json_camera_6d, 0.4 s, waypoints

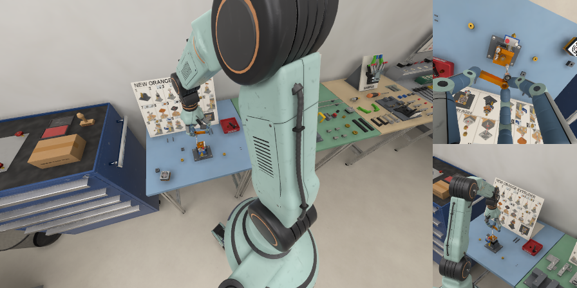R -99 -58 674, 0 57 82, -100 7 -5, 37, tips 0 -53 147, 11 8 148, -11 7 147. Base. Camera 678, 0 -58 -82
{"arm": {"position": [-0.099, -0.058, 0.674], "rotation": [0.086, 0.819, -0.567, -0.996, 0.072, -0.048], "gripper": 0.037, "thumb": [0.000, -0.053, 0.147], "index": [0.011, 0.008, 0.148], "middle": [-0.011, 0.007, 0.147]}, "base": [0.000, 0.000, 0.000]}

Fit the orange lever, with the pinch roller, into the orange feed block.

{"arm": {"position": [-0.097, -0.045, 0.670], "rotation": [0.272, 0.787, -0.554, -0.962, 0.222, -0.157], "gripper": 0.023, "thumb": [0.000, -0.049, 0.147], "index": [0.010, 0.003, 0.146], "middle": [-0.010, 0.005, 0.146]}, "base": [0.000, 0.000, 0.000]}
